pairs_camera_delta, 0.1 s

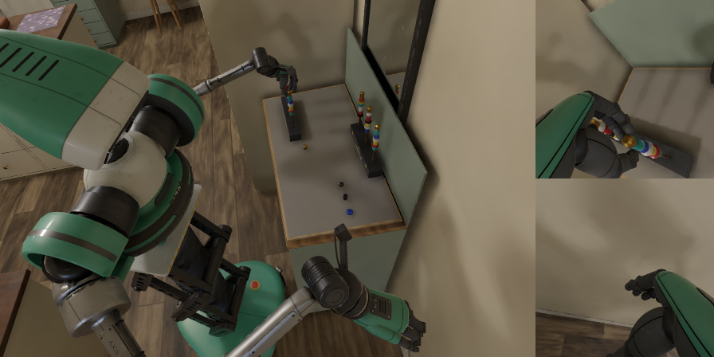R 218 272 652, 14 60 78, 96 9 -25, 96, tips 15 -12 123, 21 106 124, 4 106 125, -13 107 122, -28 104 102. L 80 -330 1284, 16 61 78, -56 70 -44, 19, tips 15 -30 124, 24 -63 125, 6 -64 125, -10 -40 66, -21 -39 59. Base. Camera 1865, -14 -60 -78

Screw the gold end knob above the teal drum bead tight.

R: position x=+0 y=+0 z=+0 | L: position x=+1 y=+0 z=+1 rotation rx=-2.8 ry=-12.7 rz=-15.2 thumb thumb_x=+0 thumb_y=+0 thumb_z=+0 middle middle_x=+0 middle_y=+0 middle_z=+0 ring ring_x=+0 ring_y=+0 ring_z=+0 little little_x=+0 little_y=-1 little_z=+1 | base forward=+0 left=+0 turn_left=+0.0
